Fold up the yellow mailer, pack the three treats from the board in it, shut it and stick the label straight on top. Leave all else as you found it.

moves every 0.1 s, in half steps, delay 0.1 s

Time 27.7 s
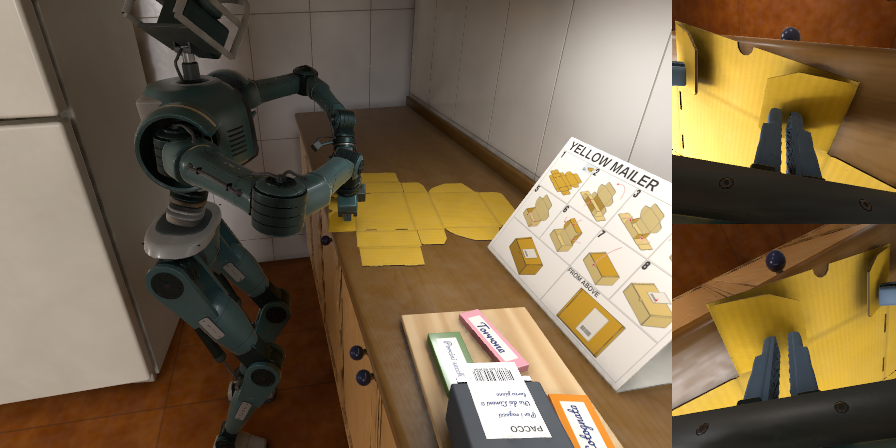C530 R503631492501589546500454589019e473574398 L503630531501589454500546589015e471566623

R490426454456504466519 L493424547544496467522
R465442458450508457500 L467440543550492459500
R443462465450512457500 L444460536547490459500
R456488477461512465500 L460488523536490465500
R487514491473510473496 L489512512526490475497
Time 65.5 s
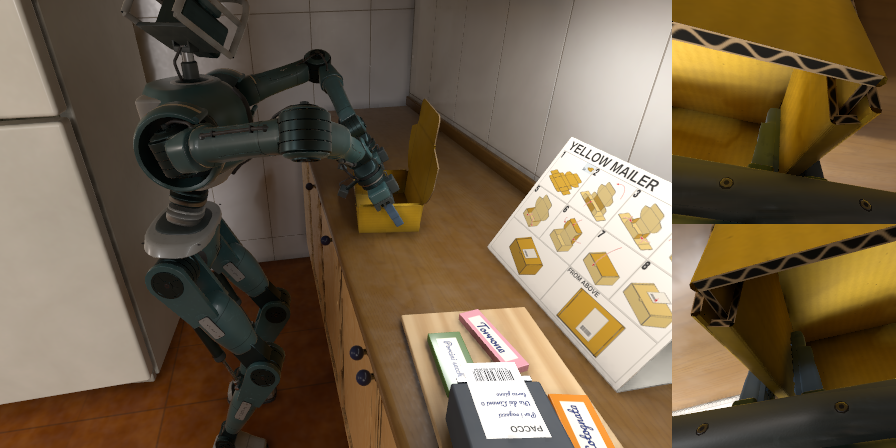C530 R537634482550587501500499600015e485553418 L537635540550587500499500600009e485554603

R501506499497500500493
R500506503500500500495
R500506503501500501495
Re500496503
hold
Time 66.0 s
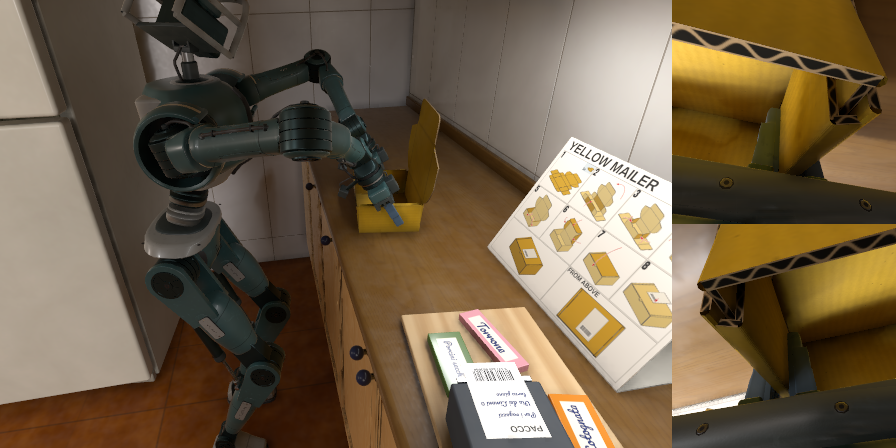C530 R537634482550586500500501600009e485552419 L537635540550587500499500600009e484554603

R500506503497498500510
R500508500489500501509
R501510496483500501510
R501510496480500501500
R501514496484500499500
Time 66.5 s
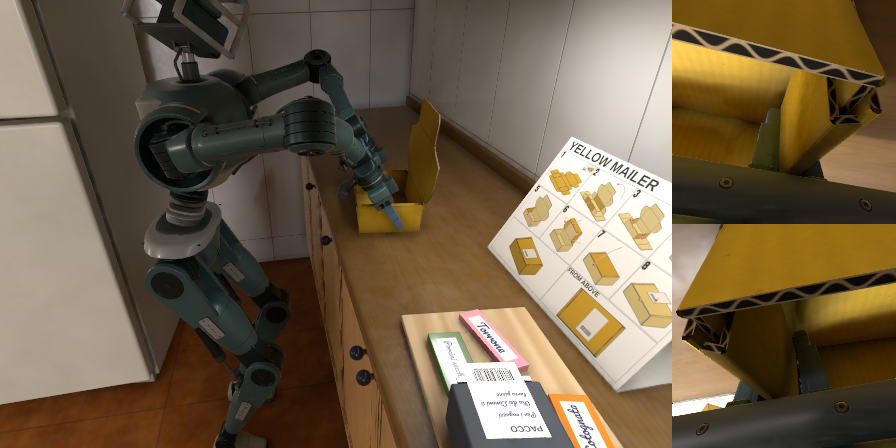C530 R537636481550586490499512599023e488552425 L537635540550587500499500600009e484554603

R500524500
R500534500
R500542500
R500544500
hold
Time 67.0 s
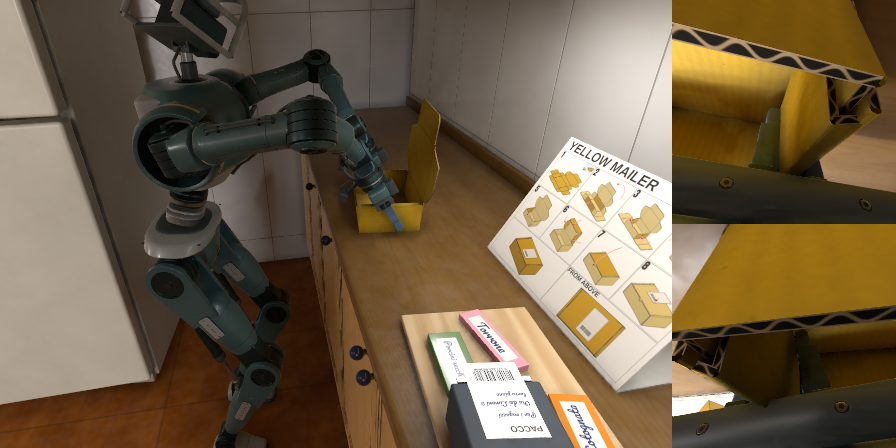C530 R537637481549586489498514599023e488552426 L537635540550587501499500600009e485554602

R501540499497502497500
R503540500
R503532500
R503516500
R504506498
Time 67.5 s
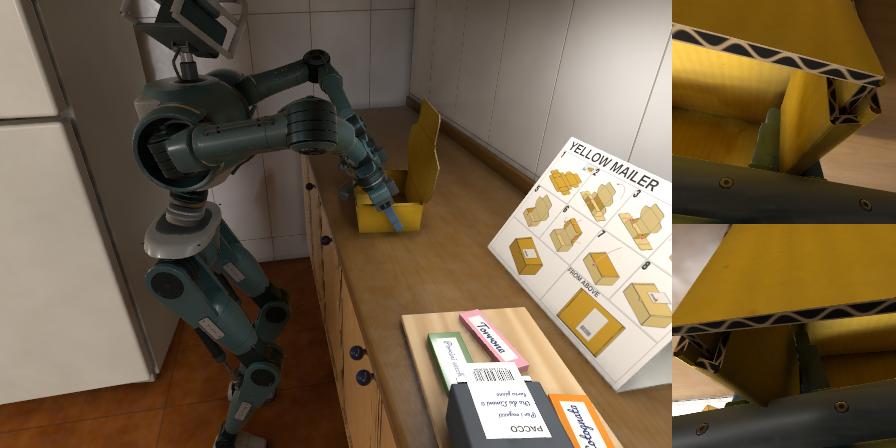C530 R536637481547587489498514599023e488552426 L537635540550587501499500600009e485555603

R506500500
R504498501
hold
R503502500
hold
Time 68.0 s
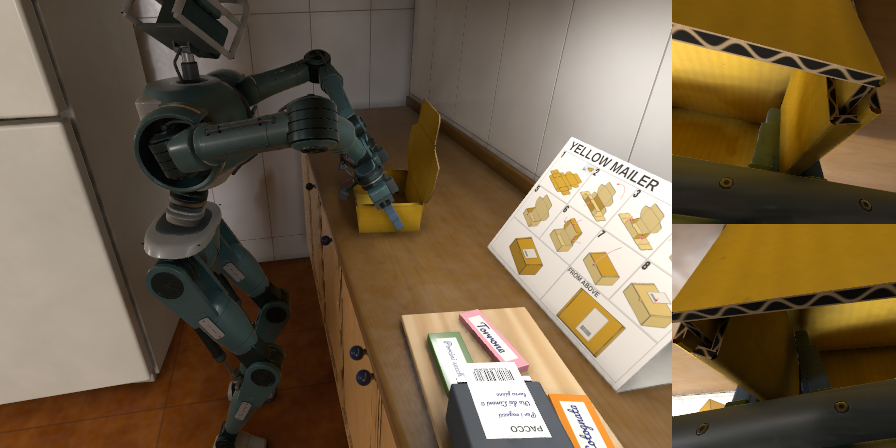C530 R537636481549586487499515599023e488552426 L537635540550587500499500600009e484554603

hold
hold
hold
R500504500499500499521
hold
hold
